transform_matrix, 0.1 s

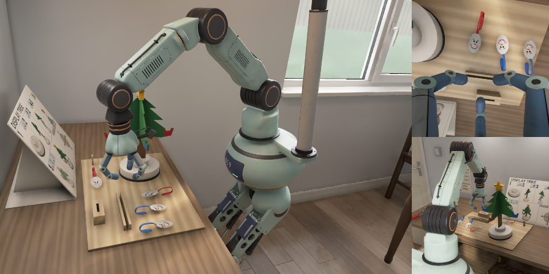R 507 145 893, -13 -3 -99, 41 91 -8, 49, tips 0 -33 134, 28 16 134, -28 16 134. Base. Camera 666 949 1372, -42 -82 -39, -90 42 9
matrix: -0.904 0.408 -0.129 0.507 0.415 0.909 -0.027 0.145 0.106 -0.078 -0.991 0.893; gripper: 0.049; thumb: 0.000 -0.033 0.134; index: 0.028 0.016 0.134; middle: -0.028 0.016 0.134
base: 0.000 0.000 0.000

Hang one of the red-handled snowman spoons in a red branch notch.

matrix: -0.948 0.295 -0.122 0.475 0.297 0.955 0.001 0.136 0.117 -0.035 -0.993 0.859; gripper: 0.050; index: 0.029 0.016 0.134; middle: -0.029 0.016 0.134
